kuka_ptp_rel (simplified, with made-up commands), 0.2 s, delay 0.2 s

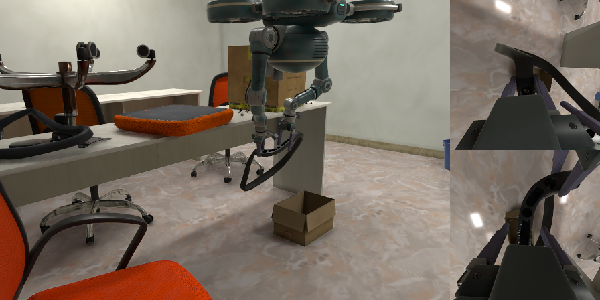R joints 4 30 -79 101 0 -72 -4, 133 -107 615, 18 -3 -98, 98 -10 18, 70. L joints -1 10 -56 68 0 -28 78, 216 -15 581, 35 -40 -85, 26 -83 50, 36. Torso joints 529. Camera -1031 1351 1075, 72 -64 -25, -67 -74 -1

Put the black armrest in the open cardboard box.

R: PTP_REL {A1 0.11, A2 0.14, A3 -0.18, A4 -0.07, A5 0.08, A6 0.31, A7 -0.37}
R: GRIP(29.5)
L: GRIP(27.0)
